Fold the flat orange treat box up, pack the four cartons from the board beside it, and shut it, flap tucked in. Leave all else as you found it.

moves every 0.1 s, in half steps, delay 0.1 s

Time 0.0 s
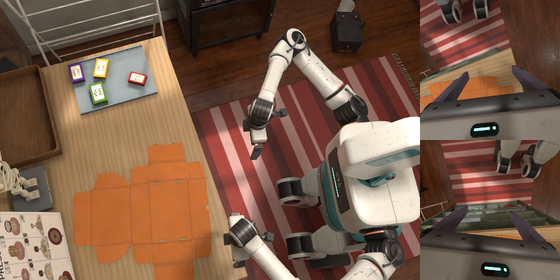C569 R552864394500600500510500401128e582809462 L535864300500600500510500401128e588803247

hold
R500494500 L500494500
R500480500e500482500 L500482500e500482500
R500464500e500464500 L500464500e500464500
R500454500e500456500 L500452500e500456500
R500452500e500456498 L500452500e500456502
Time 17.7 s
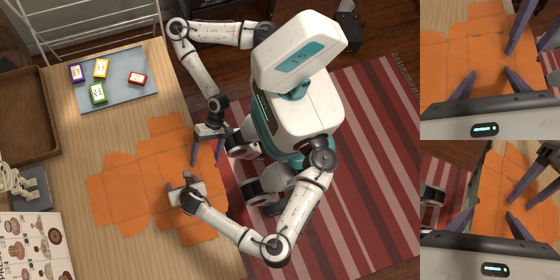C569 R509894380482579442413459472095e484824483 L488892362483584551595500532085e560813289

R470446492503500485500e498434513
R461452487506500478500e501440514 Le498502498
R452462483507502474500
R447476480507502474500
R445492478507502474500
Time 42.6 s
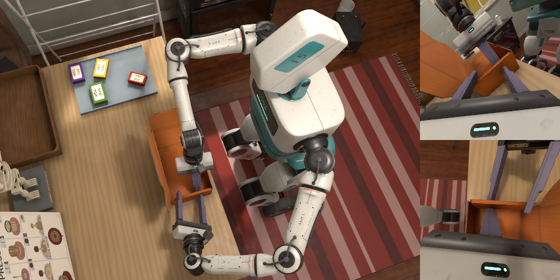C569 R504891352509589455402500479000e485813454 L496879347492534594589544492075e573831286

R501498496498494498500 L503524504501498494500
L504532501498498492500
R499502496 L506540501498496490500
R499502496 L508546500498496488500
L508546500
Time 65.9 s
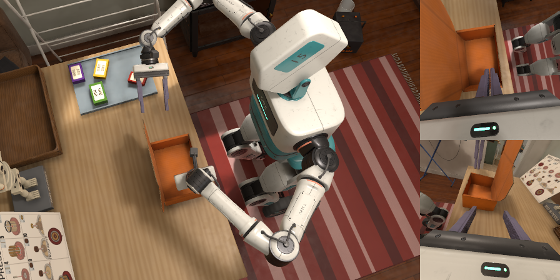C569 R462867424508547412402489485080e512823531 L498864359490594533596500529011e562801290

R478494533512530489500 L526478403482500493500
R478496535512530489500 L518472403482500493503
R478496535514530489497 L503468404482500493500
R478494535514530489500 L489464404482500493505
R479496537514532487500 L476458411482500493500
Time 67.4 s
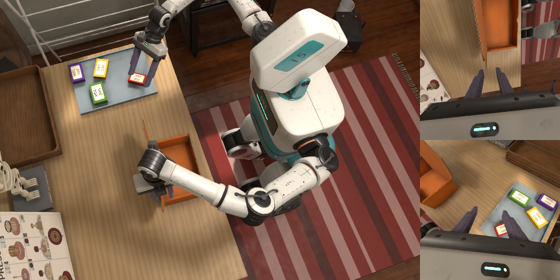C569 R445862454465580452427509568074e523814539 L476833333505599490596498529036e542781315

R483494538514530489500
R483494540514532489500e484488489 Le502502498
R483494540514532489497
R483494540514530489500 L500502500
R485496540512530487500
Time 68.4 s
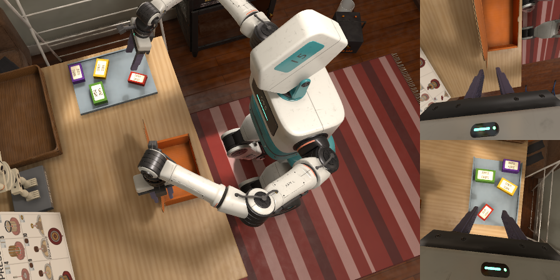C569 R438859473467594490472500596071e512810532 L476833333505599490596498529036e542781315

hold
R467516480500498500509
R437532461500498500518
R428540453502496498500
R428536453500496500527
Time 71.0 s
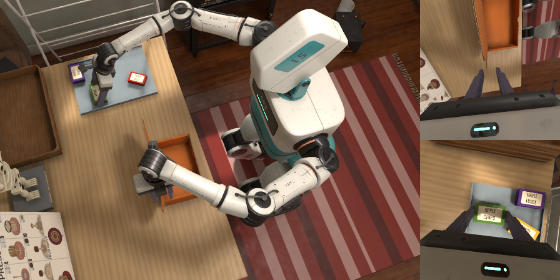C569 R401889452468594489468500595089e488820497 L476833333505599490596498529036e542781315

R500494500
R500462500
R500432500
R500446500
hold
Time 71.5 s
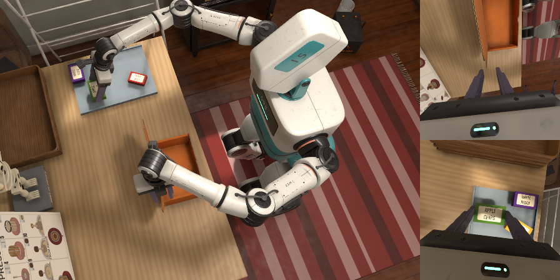C569 R401880452467594489468500595089e487817497 L476833333505599490596498529036e542781315

hold
hold
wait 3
R502500500
hold
hold
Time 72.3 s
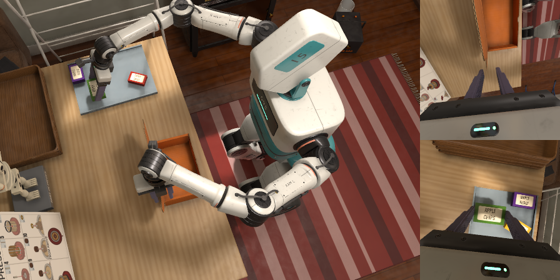C569 R401880452468594489468500595089e487816497 L476833333505599490596498529036e542781315

hold
R538486484
R577474468500502500500
R593470463
R594474461500502500500
R594480461500502498500
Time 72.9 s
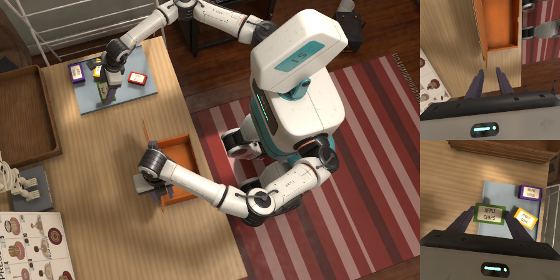C569 R414875446467594489469500595089e491814505 L477833333505599490596498529036e542781315

R594482461500502498500e510484518 Le500502500
R596486461500502498500
R596490461500504498500
R596492461
R596490459500502498500
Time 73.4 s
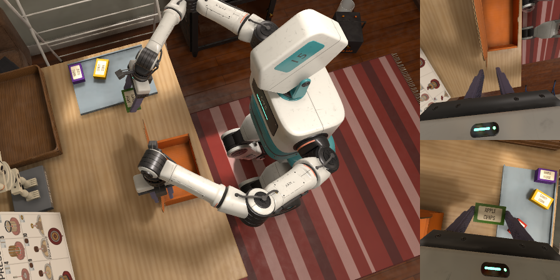C569 R440871436466594490471500596089e494811511 L476833333505599490596498529036e542781315

R596492459
R594492459502502498500
R591494454e480488459
R584494443500502498500e476484441
R572498429e471490426
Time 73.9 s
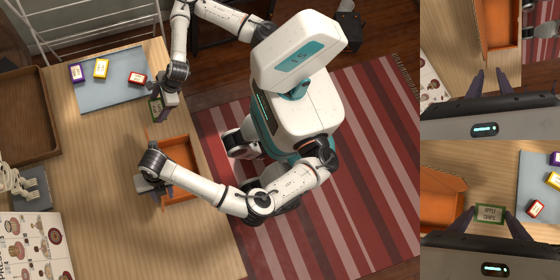C569 R466868424466594491473500596089e491809505 L476833333505599490596498529036e542781315

R559500417e471490406
R545502410
R534506406
R527504401
R528508403
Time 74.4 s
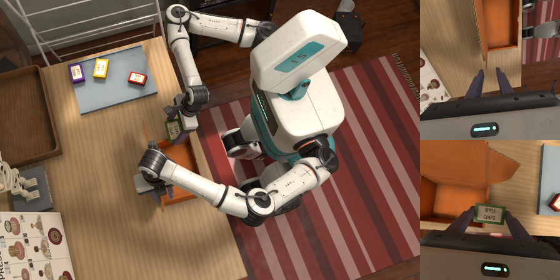C569 R480869401467594491474500596089e484807479 L476833333505599490596498529036e542781315

R524528416
R517552433
R509578464498500500500
R504590489
R500572500
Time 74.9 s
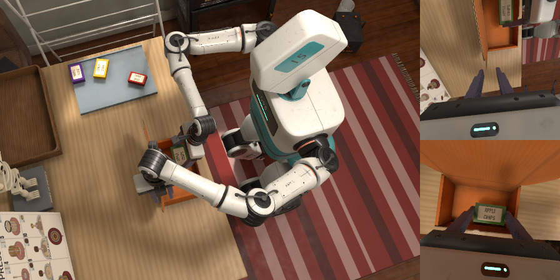C569 R486880381467594492474499597089e484812458 L476833333505599490596498529036e542781315

R498542502498500500513
R500520502
R500506500
hold
hold
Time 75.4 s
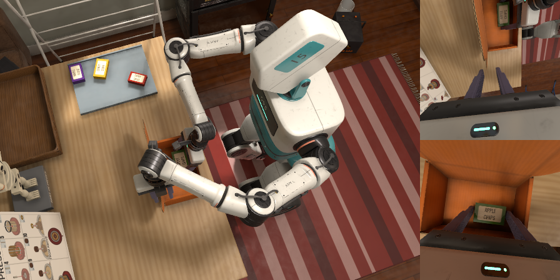C569 R486891381467594491474500597102e484819457 L476833333505599490596498529036e542781315

hold
R500454500
R499410504e497446507 Le500498500
R494406524
R489424545500500502500
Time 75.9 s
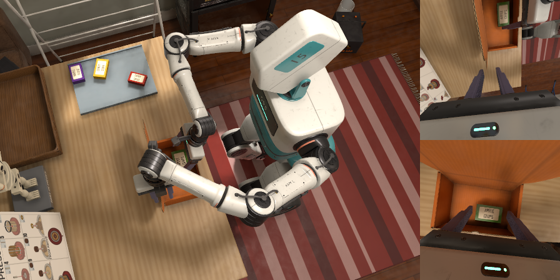C569 R486878382467594490474500597102e484813458 L476833333505599490596498529036e542781315

R477456572501500504500
R471486591499498504500
R469500602499498504500
R469502602501500504500
R462502595501500504500
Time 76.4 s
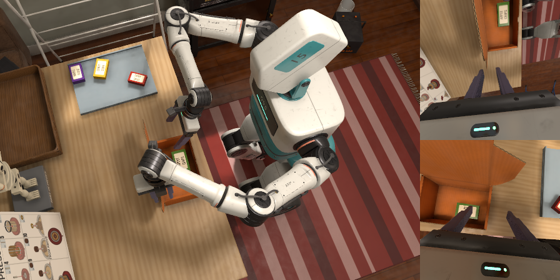C569 R479870404463592489473501596102e484808481 L476833333505599490596498529036e542781315

R453502591499500504500e532504610
R439504583499500504500e537502597
R427504576501500506500
R417504565501500506500
R412506560499498504497
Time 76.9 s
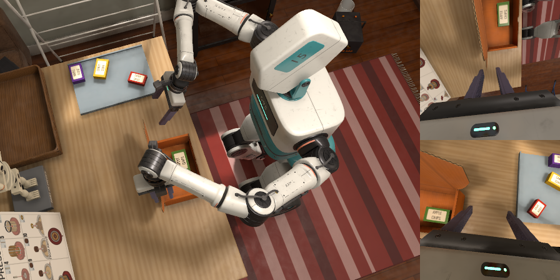C569 R463871428459590488472500596102e493810509 L476833333505599490596498529036e542781315

R411506556499498504497
R411506556499500506500
R411506554499500506500
R411506554497500507500
R411506554497500507500e513500514
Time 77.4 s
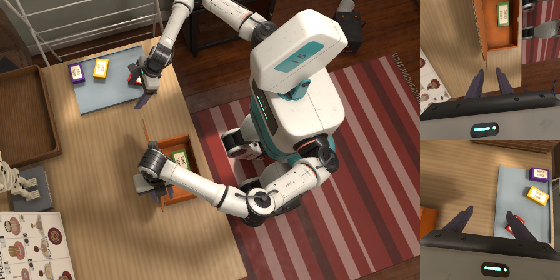C569 R438873443456589486471500596099e500813520 L476833333505599490596499529036e542781315

R411504556499500506500
R409504557499500506500
R411506554499498506500
R411506554499498506500
R411506554499500506500
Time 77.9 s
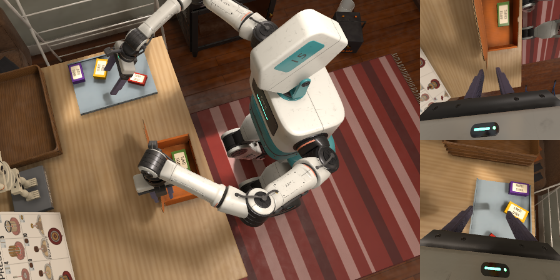C569 R414874459452586485470500595099e501814521 L476833333505599490596499529036e542781315

R411504554497500507500
R411504554497500507500
R411506554499500506500
R418506549499498506500
R451504530
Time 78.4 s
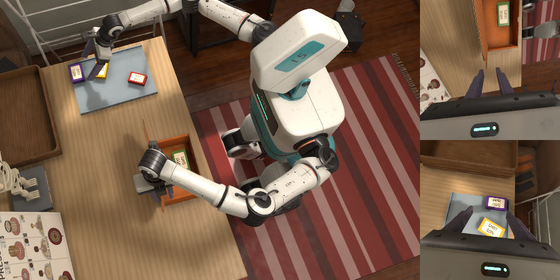C569 R389876475448584483469501595099e496817514 L476833333505599490596499529036e542781315

R484500509
hold
hold
hold
hold
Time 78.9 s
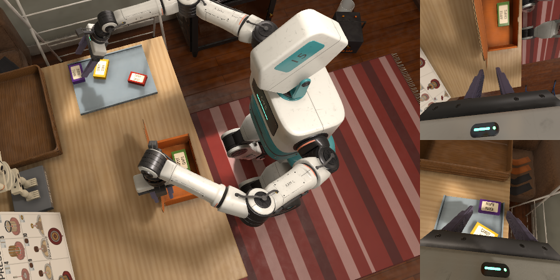C569 R385876477447583482469500595099e493818510 L476833333505599490596498529036e542781315

R478532492
R458562486
R460562483
R471542489
R485522495
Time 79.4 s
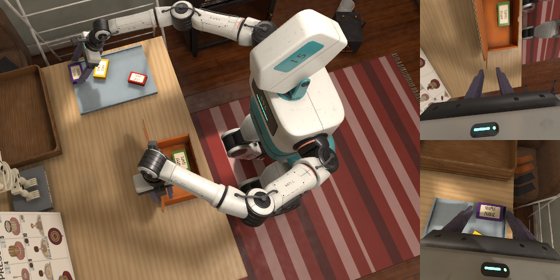C569 R378887475447583482469501595099e488822499 L476833333505599490596498529036e542781315

R496508499
hold
R500500502500500500478
R500500500500500500500
hold
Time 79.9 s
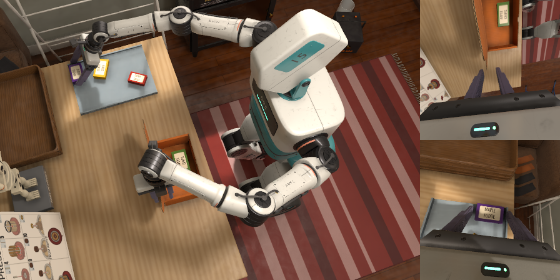C569 R377889475447583482469500595099e487824494 L476833333505599490596498529036e542781315

hold
hold
hold
R500492500
R500460500
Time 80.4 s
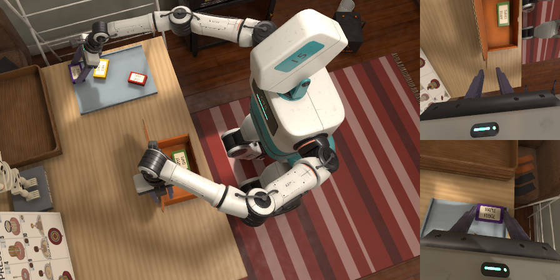C569 R377889475447583482469500595079e487824494 L476833333505599490596498529036e542781315

R500432498
R500446500
hold
hold
hold
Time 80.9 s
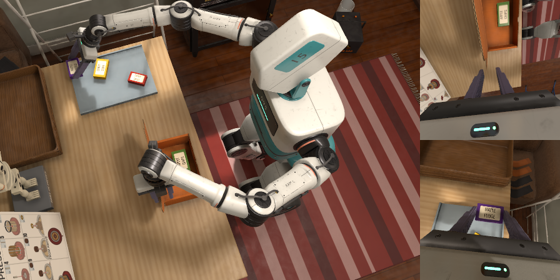C569 R377879475447583483469500595079e487819496 L476833333505599490596498529036e542781315

R525492483
R549486470
R562482465500502500500e532480569
R575482459e531474563
R586480450
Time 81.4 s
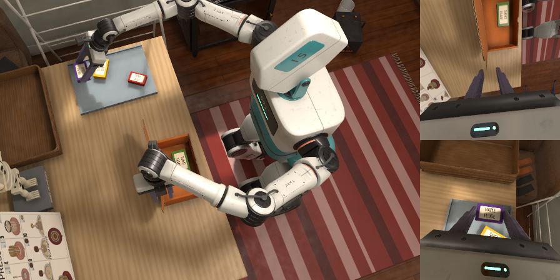C569 R388876468446583483470500595079e492817507 L476833333505599490596498529036e542781315

R590480448
R590480448500502498500
R592486447
R592490447
R592492447
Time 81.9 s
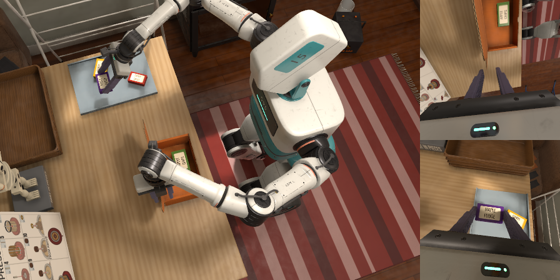C569 R412871454446583484471500596079e499813519 L476833333505599490596498529036e542782315

R591492445500502500500
R591492445
R591492445
R592494447500500498500
R592494447e483488475
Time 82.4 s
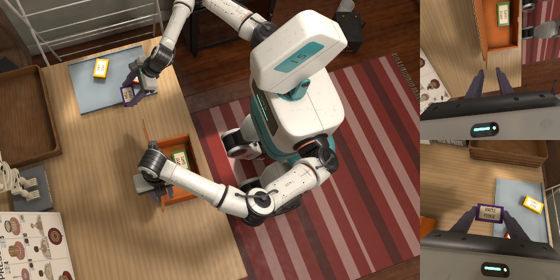C569 R438869439446582485472500596079e500812520 L476833333505599490596498529036e542782315

R589494446500502498500
R589494446
R586496442
R579496434
R564496420e457488407
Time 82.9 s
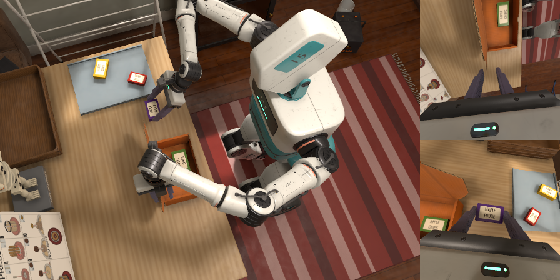C569 R462868423446583485473500596079e494810510 L476833333505599490596498529036e542781315

R547500409e460490390
R527502401e467496386
R514504395e479498382
R506504395
R504508397
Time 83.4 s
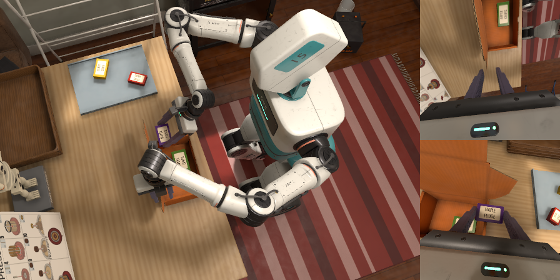C569 R471868397446583486474500596079e484808481 L476833333505599489596498529036e542781315

R503526410498500500500
R502550426
R500578459
R500592488
R498574500
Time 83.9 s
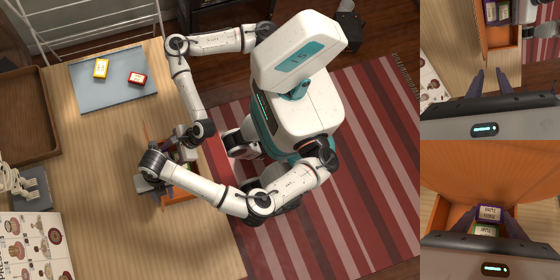C569 R471881378446583486474500597079e484815459 L476833333505599490596498529036e542781315

R498544502500500500514e502518498
R500520500
hold
hold
R498500502
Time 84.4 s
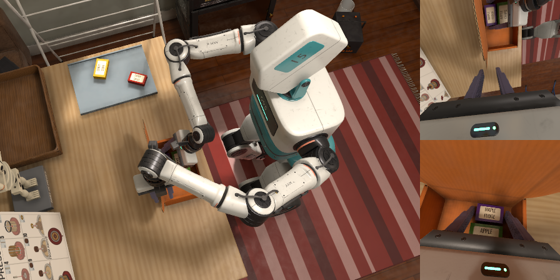C569 R471890378446583486474500597093e484820458 L476833333505599490596498529036e542781315

hold
hold
hold
R500456500
R501414504
R500408520
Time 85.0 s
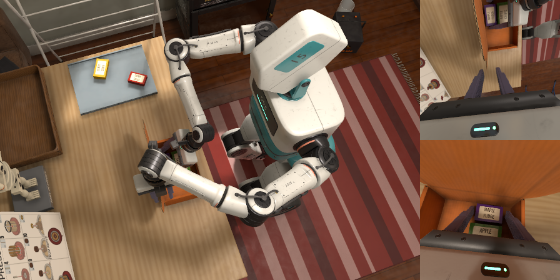C569 R471886378446583486474500597093e484819458 L476833333505599490596498529036e542781315

R500424543500502498500
R498456572501506496500
R498486592501508494503e498486582
R497498600501508494500e503490595
R496502603501508494500
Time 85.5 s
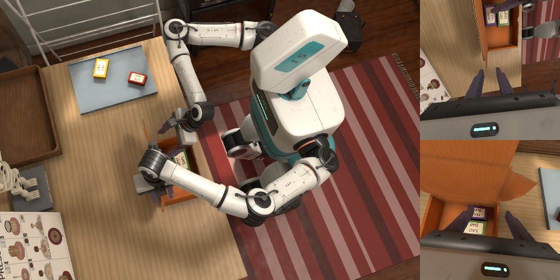C569 R471870393448584487477501597093e483810473 L476833333505599490596498529036e542781315

R490504602503510493500
R481504600503510493504
R466504594501508494500
R452506589501508494500
R441506581503510493500e534496569
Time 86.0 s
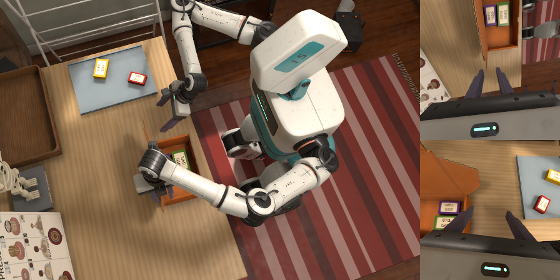C569 R467870420452587491485502599097e489811501 L476833333505599490596498529036e542781315

R431506573503510495500
R426506570501508496500
R426506570501508496503
R426506568501508496500
R426506568501508496500
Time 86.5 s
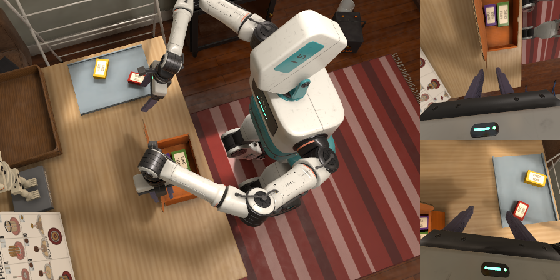C569 R448872441456590496493501600097e498812517 L476833333505599490596499529036e542782315

R426506570501508496500
R426506570501508496505e508498511
R426506568499508496500e503498504
R426506568501508496500e497500496
R428508567501508496500e492500489
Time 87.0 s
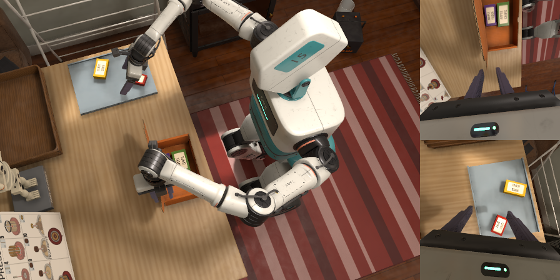C569 R428874460461592499500501600102e500812520 L476833333505599490596499529036e542781315

R427506565501508496500
R426504568501508496500
R431506565501508496500
R459504541
R486500513
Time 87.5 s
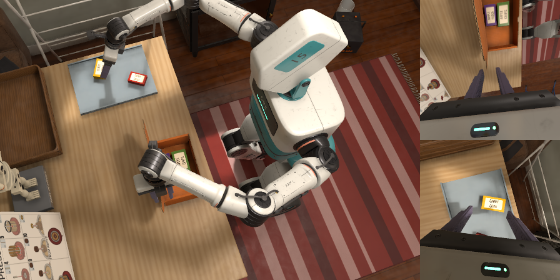C569 R408876479466594502508500600102e496813515 L476833333505599490596499529036e542781315

hold
hold
hold
hold
R486536501
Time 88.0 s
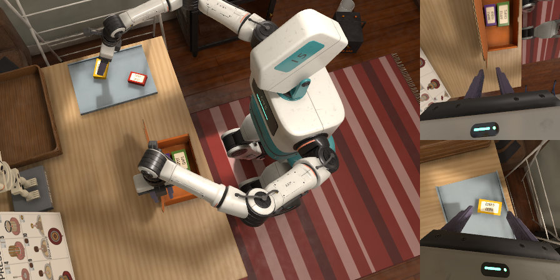C569 R406876481466594503508500600102e496813514 L476833333505599490596498529036e542781315

R474570501500502500500
R476570501
R482546502
R492524502
hold
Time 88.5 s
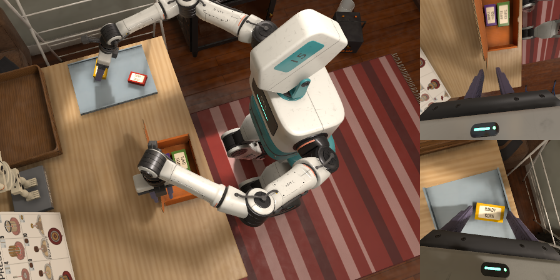C569 R401889481466594503509500600102e493818509 L476833333505599490596498529036e542781315

hold
R500498500500500500481
hold
hold
hold
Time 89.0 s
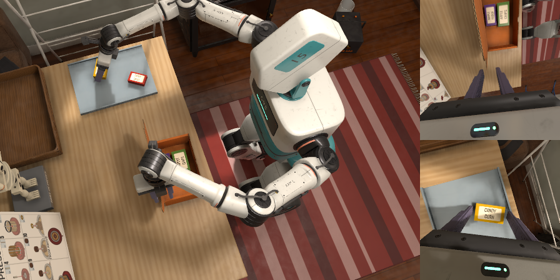C569 R401890481466594503509500600094e493818509 L476833333505599490596498529036e542781315

hold
R500500500500500500497
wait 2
R500494500
R500462500
R500432500
R500448500
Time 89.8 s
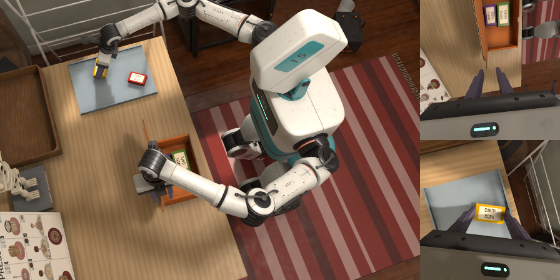C569 R401887481466594503509500600084e493817509 L476833333505599490596498529036e542781315

R500482500
hold
hold
R533488473500496500500
R565478448500490500500
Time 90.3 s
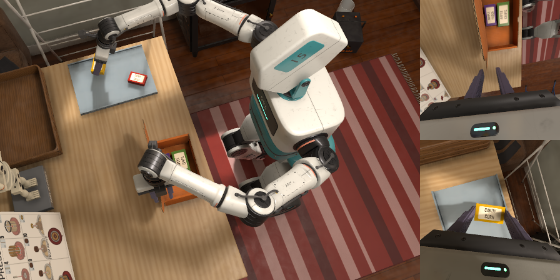C569 R401880481466594503509500600084e493815509 L476833333505599490596498529036e542781315

R577472438500488502500
R579474437500490500500e520482527
R579480437500490498500
R579482435500488498500
R581486435500488498500
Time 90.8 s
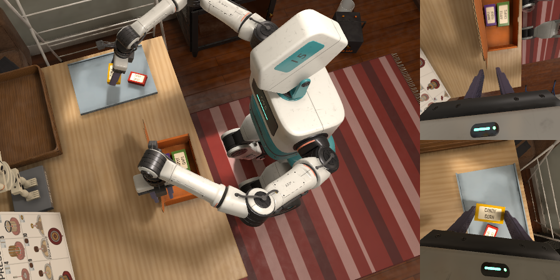C569 R421874465465594500500500600084e498811517 L476833333505599490596498529036e542781315

R581490435500490498500
R581492435500490498500
R581492433500488498500
R581492433500488498500
R581492435500490498500e486488478
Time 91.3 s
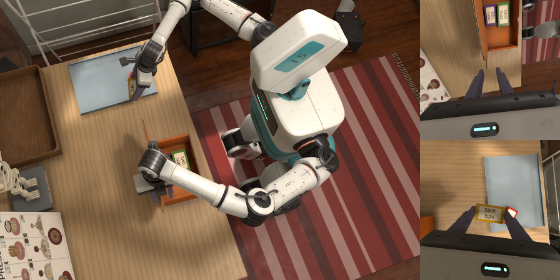C569 R443871447466594497489500599084e498810517 L476833333505599490596498529036e542781315

R581492435500488498500
R579492435500488498500
R577494434498490500500
R574494430500490500500
R566496424500492498500
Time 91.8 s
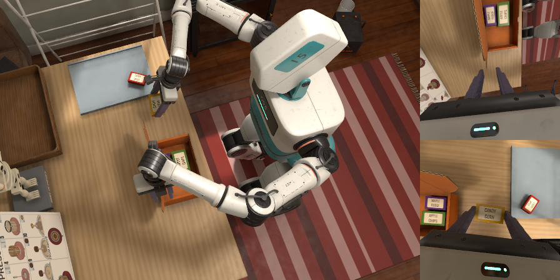C569 R465868429466594493479500598084e493808509 L476833333505599490596498529036e542781315

R557498415500494498500e468484412
R547502409
R536502405
R532504404
R528506405
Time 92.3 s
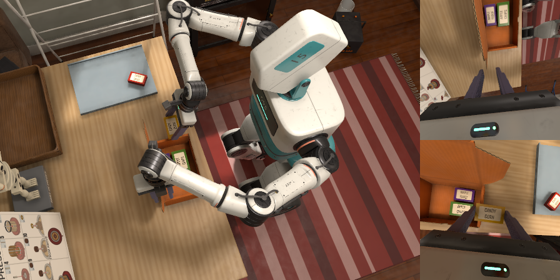C569 R479868405467594492474499597084e484805484 L476833333505599490596498529036e542781315

R526512405498498500500
R525522411
R517552442
R507580474
R500570492
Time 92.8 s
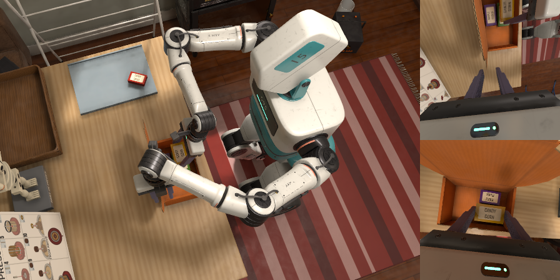C569 R486875382467594492474499597084e484809459 L476833333505599490596499529036e542781315

R500542498498500500513
R500516500
R500504502e498496502
Re500492500
hold
